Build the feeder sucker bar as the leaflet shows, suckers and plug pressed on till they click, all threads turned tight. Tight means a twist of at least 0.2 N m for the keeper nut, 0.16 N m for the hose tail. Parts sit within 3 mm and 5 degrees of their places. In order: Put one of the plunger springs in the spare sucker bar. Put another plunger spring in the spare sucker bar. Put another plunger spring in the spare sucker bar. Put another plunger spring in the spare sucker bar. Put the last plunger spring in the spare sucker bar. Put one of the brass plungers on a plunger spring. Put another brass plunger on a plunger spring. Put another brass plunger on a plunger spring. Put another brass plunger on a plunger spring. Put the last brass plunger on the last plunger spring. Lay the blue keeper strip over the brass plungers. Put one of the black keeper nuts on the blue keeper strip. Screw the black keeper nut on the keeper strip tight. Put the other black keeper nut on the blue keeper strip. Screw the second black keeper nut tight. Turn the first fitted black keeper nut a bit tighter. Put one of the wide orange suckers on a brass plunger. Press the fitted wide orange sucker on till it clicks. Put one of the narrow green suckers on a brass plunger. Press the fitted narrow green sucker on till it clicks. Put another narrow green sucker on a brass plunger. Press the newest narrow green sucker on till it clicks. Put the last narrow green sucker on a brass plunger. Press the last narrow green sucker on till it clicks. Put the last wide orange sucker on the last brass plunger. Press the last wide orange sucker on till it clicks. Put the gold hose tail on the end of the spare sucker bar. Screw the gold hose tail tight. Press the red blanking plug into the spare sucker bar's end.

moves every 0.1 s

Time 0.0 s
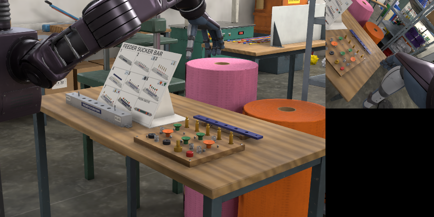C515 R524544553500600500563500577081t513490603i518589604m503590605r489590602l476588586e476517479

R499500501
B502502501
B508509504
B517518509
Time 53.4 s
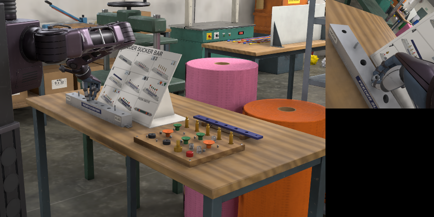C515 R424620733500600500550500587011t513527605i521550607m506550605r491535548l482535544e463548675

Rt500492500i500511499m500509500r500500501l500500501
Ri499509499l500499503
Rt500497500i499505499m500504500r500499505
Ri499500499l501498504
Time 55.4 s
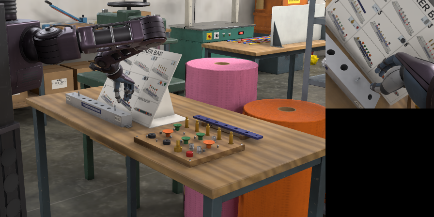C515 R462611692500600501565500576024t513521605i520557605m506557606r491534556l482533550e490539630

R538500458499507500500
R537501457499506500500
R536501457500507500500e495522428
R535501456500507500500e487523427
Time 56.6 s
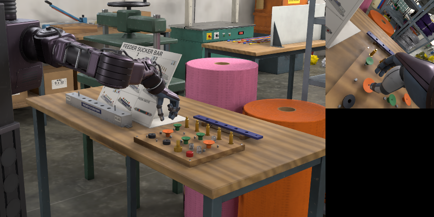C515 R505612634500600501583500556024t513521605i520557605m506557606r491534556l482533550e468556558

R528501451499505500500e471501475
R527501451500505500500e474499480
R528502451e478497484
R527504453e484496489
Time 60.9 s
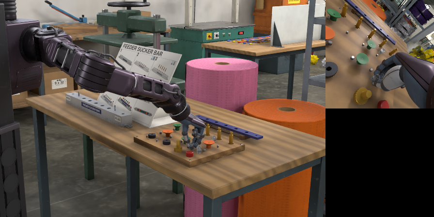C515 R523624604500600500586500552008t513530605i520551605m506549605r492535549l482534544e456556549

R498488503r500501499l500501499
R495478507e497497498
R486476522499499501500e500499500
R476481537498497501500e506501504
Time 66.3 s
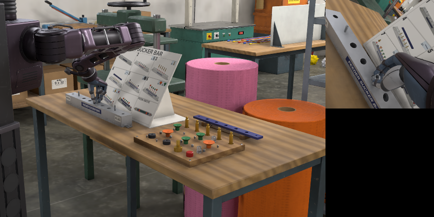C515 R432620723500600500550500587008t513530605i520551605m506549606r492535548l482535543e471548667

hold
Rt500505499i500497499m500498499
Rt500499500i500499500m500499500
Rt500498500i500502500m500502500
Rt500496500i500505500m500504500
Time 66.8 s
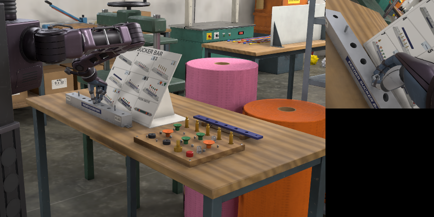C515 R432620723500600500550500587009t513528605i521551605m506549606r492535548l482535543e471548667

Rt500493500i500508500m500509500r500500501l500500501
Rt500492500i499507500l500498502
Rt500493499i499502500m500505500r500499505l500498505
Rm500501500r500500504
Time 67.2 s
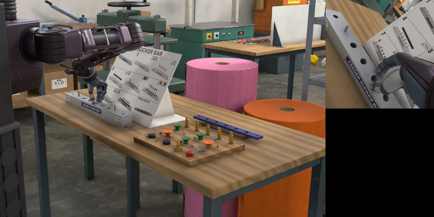C515 R432620723500600500550500587025t513520605i520559605m506557606r492535550l482533546e471548667

Rt500500499i500498500r500499503
Rt500502500r500500502
R499493500m499500500l500500502e500489500
R499482500r500500502e498477501
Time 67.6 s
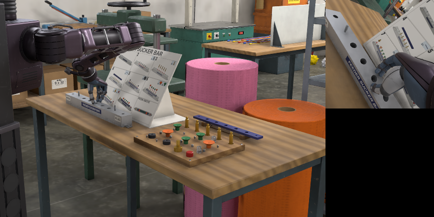C515 R432619723500600500550500587024t513521604i520557605m506557606r492535553l482533549e471547667

R504471495e504468493
R513464485e513468480
R524467473r500499501e524475465
R532478464e529484455
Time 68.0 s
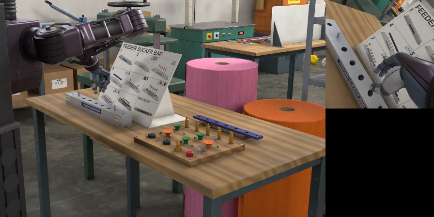C515 R437607718500600500550500587023t513521604i520557605m505557606r492534555l482533550e476535660

R537490459500500500500e530491448
R538497458e529501443
R538500458e527509437
R538501458e523511432
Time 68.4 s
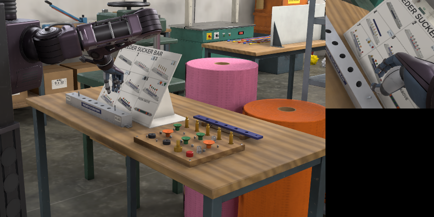C515 R450604703500600500550500587023t513521604i520557605m505557606r492534555l482533550e487535638

R539501458
R539501459e510519425
R540502459500503500500e502524426
R541501460500509500500e495522433
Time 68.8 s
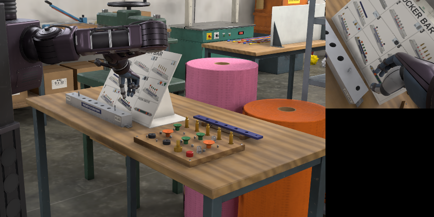C515 R469605684500600500551500586023t513521604i520557605m505557606r492534555l482533550e492542608

R541501461499515500500
R541501463499518499500
R540501466500519499500
R539501468500520500500
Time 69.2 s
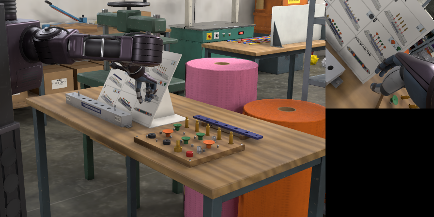C515 R485606669500600500569500573023t513521604i520557605m505557606r492534555l482533550e487549587

R538501470499521500500
R536501472499521500500
R536501473500520499500
R536501473500520499500
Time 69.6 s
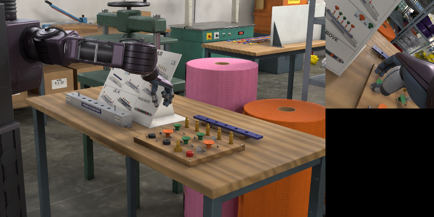C515 R499606658499600500585501553023t513521604i520557605m505557606r492534555l482533550e483552577

R537501472500520499500
R537500471499521500500
R537500470499520500500
R538501468500520499500
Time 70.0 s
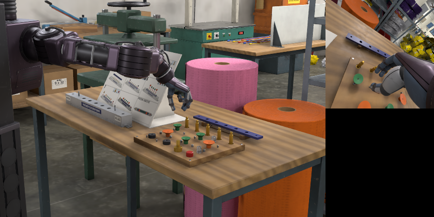C515 R514606647499600500596501527023t513521604i520557605m505557606r492534555l482533550e480553573

R541502465500519499500
R542502462500518499500e495505494
R541505463500513500500e496505495
R539512464500507500500e496504495
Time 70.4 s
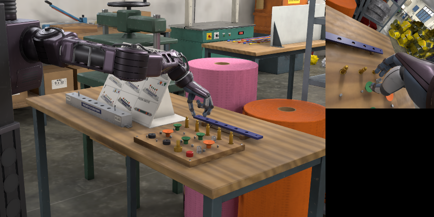C515 R531607632500600500600500502023t513521604i520557605m505557606r492534555l482533550e478555570

R532519471
R520522482
R508519492499500499500
R502510498
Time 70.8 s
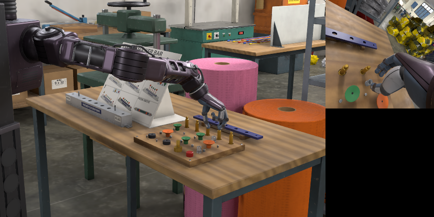C515 R542616622499600500600501498023t513521604i520557605m505557606r492534555l482533550e478555570

hold
hold
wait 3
R499499502
hold
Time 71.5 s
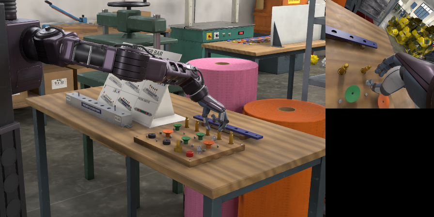C515 R542617622500600500600500498023t513521604i520557605m505557606r492534555l482533550e478555570

hold
R499500501
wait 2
R499504500
R499510499
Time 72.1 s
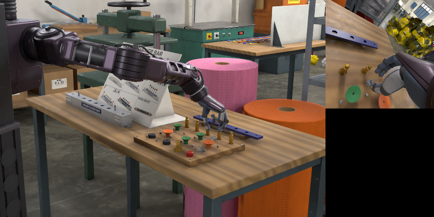C515 R542617622500600500600500498023t513521604i520557605m505557606r492534555l482533550e478554570

R499514499
R499514500
R499512501
R499509501
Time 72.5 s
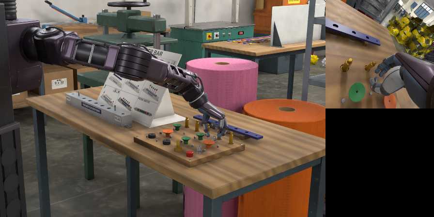C515 R542623622500600500600500498023t513521604i520557605m505557606r492534555l482533550e479554572

R499505500
hold
hold
Rt500504500i500495500m500494500
hold
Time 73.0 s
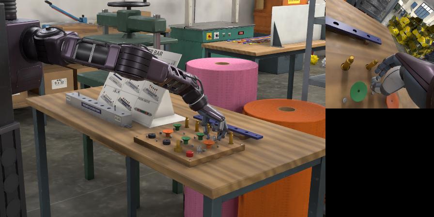C515 R542624622500600500600500498022t513522604i520556605m505556606r492534555l482533550e480554572

Ri500494500m500494500
Rt500504501i500494500m500494500
Ri500494500m501494500
Rt500504500i500494500m501494500
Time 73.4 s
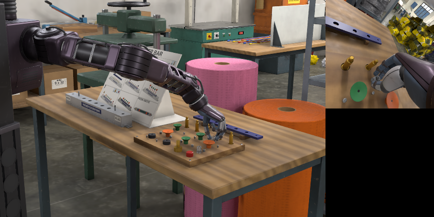C515 R542624622500600500600500498011t513526605i520550606m505550606r492534555l482533550e480554572

Rt500500499i500494499m500499499
Rt500507498i499498499m499497498
Rt501512496i499498498m499495497r500500498l501500498
Rt501510498i499500500m500496499
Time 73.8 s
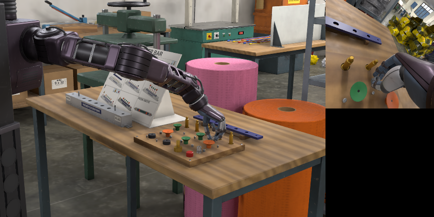C515 R542624621500600500600500498008t513526605i520547605m505548606r492534555l482533550e480554572

Rt501508498i499498499r500500497
Ri499497499m500496498l500500498
Ri499496498m500495497r500500498l500500498
hold
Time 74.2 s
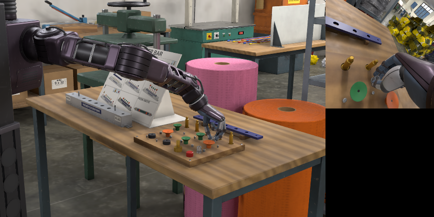C515 R542624622500600500600500498008t513527605i520548606m505548606r492533552l482533547e480554572

hold
R498488502t500507498i500497499r500501499l500501499
R495478506500499500500
R486474520500496501500
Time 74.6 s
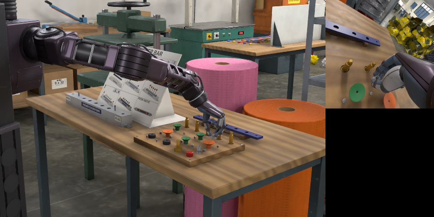C515 R541620622500600500600500498008t513527605i520547605m506548606r492534551l482534546e479554571

R475479534499493502500
R465486542498490502500
R459493542498488503500t500508498r499501499
R455496538498487503500t500509498i499497499l500500499
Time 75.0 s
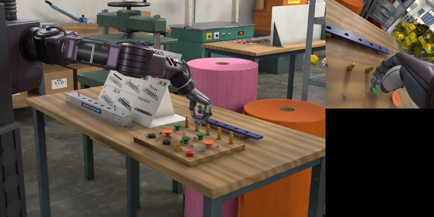C515 R529614637497600498599503511008t513527605i520547605m506548606r492535551l482534546e481553574

R452497534498486504500i499496499m499495498r500501498
R450497531498486504500
R449497529498485504500l500501499
R448496528498485504500
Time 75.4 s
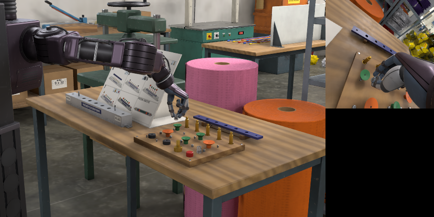C515 R510613649493600494595508530008t513527605i520547605m505548606r492535549l482534545e484551579

R448496527498484505500
R448497527498484505500
R448497527498484505500
R449497529498484505500e513493535
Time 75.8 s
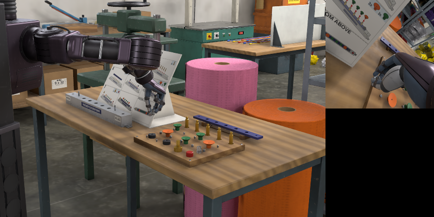C515 R489611660490599489586515550008t513527605i520547605m505548606r492535549l482535544e488550588

R450497531498484505500
R452496534498484504500
R453497536498484504500e507488554
R455496540498485504500e504483560
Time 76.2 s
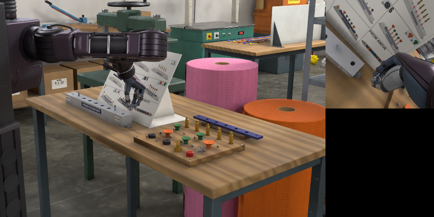C515 R469610673487598483571521567008t513527605i520547605m505548606r492535549l482535544e492546607

R458496542498486504500e498480563
R462496544498487504500e493484560
R465496546498488503500e488489559
R467497548499489503500e485494555
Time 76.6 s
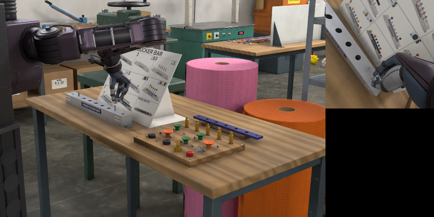C515 R454609690486596478557526578008t513527605i520547605m505548606r492535549l482535544e489539633

R468500549499490503500e482498552
R470506548500493502500e478503551
R472512545
R480518532501499500500
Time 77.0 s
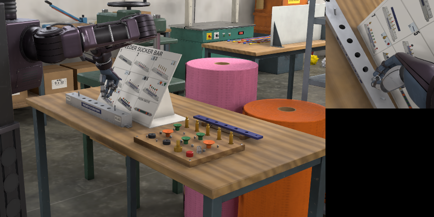C515 R442611709486596475548529583008t513527605i520547605m505548606r492535549l482535544e481540654

R489520518
R496514506
Rt500507498i499497499m500496498
Rl501499500
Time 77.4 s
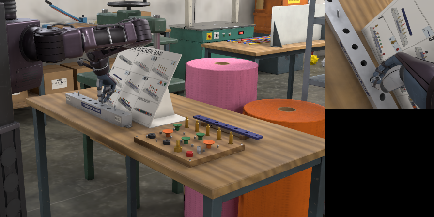C515 R439617714486596475548529583008t513527605i520547605m505548606r492535549l482535544e478544659

R499499499500500500500r500500501l501499501
hold
hold
R500502500
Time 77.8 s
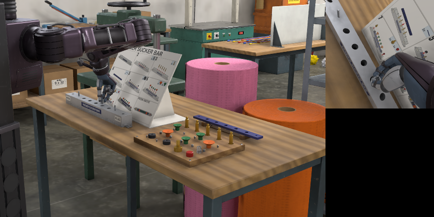C515 R439617714486596475548529583008t513527605i520547605m505548606r492535550l482534545e478544659

R500505500
R500505501
R499503501
R500501503
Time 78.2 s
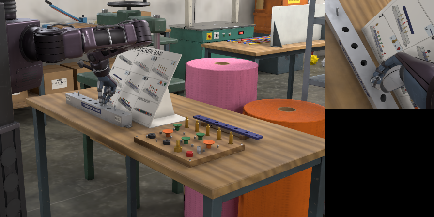C515 R439618715486596475547529583008t513527605i520547605m505548606r492535550l482534545e478545659

R501501503501500499500
R500501501507500496500
R498502496513500492500
R496503494517500490500
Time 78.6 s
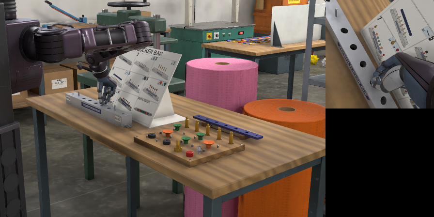C515 R440619715489597481548522585008t513527605i520547605m505548605r492535550l482534545e478546658

R496503494517500490500t501509498i499497499m500496499e502509498
R496502497512500494500t501510498i499496499e500505501
Rt501508498i499497499m500497499e500502500
Rt501507498m500496498
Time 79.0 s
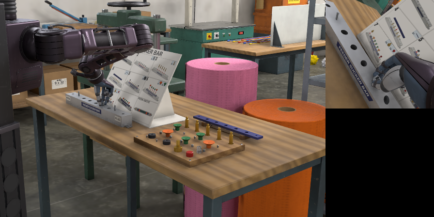C515 R439620714500600500550500587008t513527605i520547606m505548606r492535550l482534545e479549658

hold
hold
hold
R499499499
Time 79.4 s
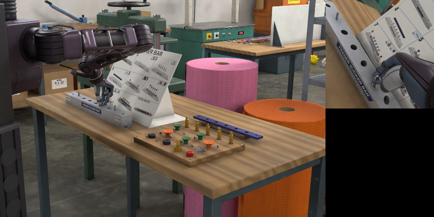C515 R439620714499600500550500587008t513527605i520547605m505548606r492535550l482534545e479549658

R499500498
hold
hold
hold
Rt500504499i500498499m500498499
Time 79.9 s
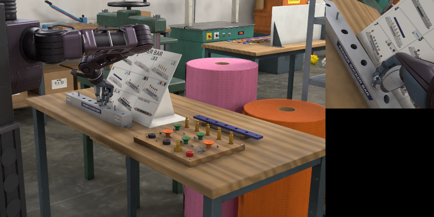C515 R439620714499600500550500587008t513527605i520547605m505548606r492535550l482534545e479549658

Rt499500500i500499500m500499500
Rt500498500i500502500m500502500
Rt500496500i500505500m500504500
Rt500493500i500511500m500510500r500500501l500500501
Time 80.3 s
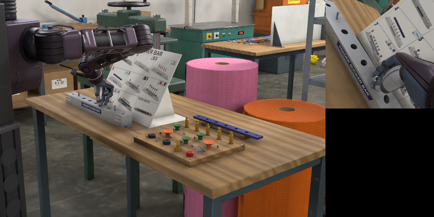C515 R439620714499600500550500587014t513524605i520550605m505551606r492535550l482534545e479549658

hold
Rt500498500i500505500m500505500r499500503
Rr500500502l500500501
Rt500502500r500500502l500500501
Rr500500502l500500501
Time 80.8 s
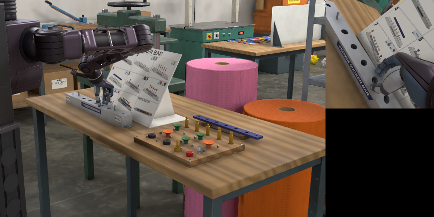C515 R439620714499600500550500587024t513521605i520557606m505557606r492535553l482534547e479549658

R499493500l500500501
R499481499l500500501e499480500
R508474492500499499500r500499501l500500501e506469489
R523476479500498499500l500500501e517473468
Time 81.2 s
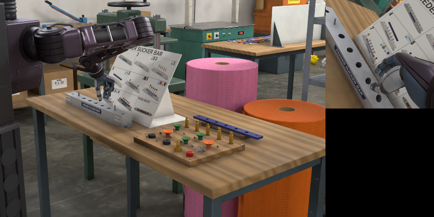C515 R441613712500600500549500587023t513521605i520557605m505557606r492535554l482534548e480542656

R536485466500496500500l500500501e527490445
R541493459500495500500r500499501
R540499457500494500500
R538500456500494500500
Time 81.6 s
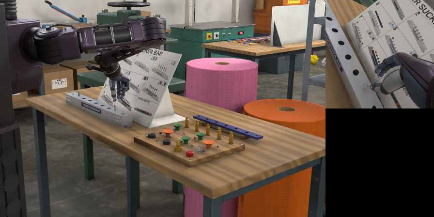C515 R458610696500600500542500591023t513521605i520557605m505557606r492534555l482534549e490540632

R537501455500493500500l501499501e509517416
R537501453499493500500e500521414
R537501453499493500500e490520417
R537501453500492499500
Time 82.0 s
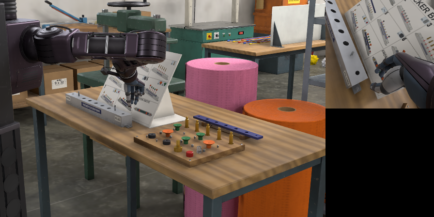C515 R473611677499600500533500594023t513521605i520557605m505557606r492534556l482533550e491547598

R537501453500492499500
R536501453500492500500
R537501453499492500500
R537501453499491499500
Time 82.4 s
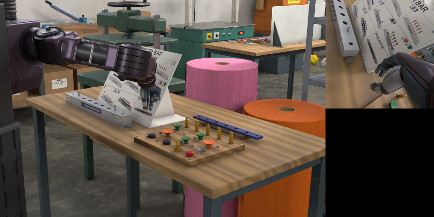C515 R488611658499600500523500597023t513521605i520557605m505557606r492534556l482533550e480553572

R536501453499491499500
R535501454500492499500e476508473
R535501453500492500500
R535501453500492500500
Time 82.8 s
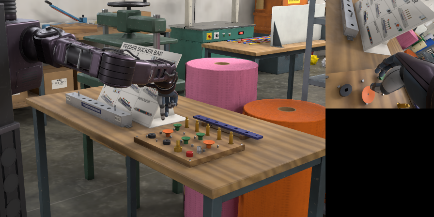C515 R503612638499600501512499599023t513521605i520557605m505557606r492534556l482533550e470556560

R535501453499492499500
R535501454499493499500e493508495
R535501452499493500500e497509499
R533501453500494500500e502507503
